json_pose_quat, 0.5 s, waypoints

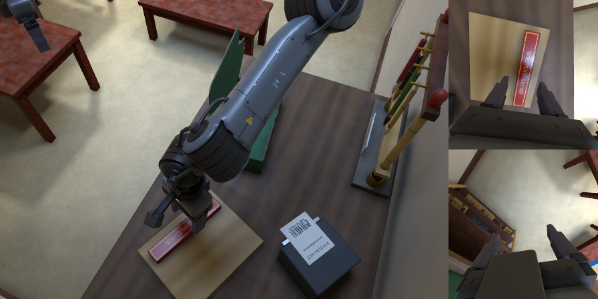R 598 -135 168, 0 0 -100, 0 -100 0, 94. L 504 487 76, 9 2 -100, 18 -98 0, 58. Base. Camera 590 760 760, -30 -46 -84, -84 55 0
{"right": {"position": [0.598, -0.135, 0.168], "rotation": [0.000, 1.000, 0.000, 0.000], "gripper": 0.094}, "left": {"position": [0.504, 0.487, 0.076], "rotation": [0.006, -0.995, -0.091, -0.045], "gripper": 0.058}, "base": [0.000, 0.000, 0.000]}

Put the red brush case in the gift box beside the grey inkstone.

{"left": {"position": [0.504, 0.487, 0.023], "rotation": [0.005, -0.995, -0.087, -0.044], "gripper": 0.030}}
